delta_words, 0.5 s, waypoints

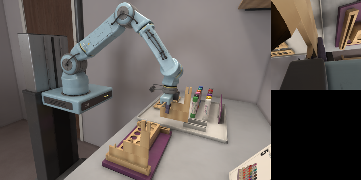R 165 301 703, 1 100 0, -43 0 -90, 5. Base. Camera 382, 1 28 96, 100 -4 0

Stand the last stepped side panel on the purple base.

R left 103 up 7 near 33 tipnear 1 ccw 1 close 5 B500500500
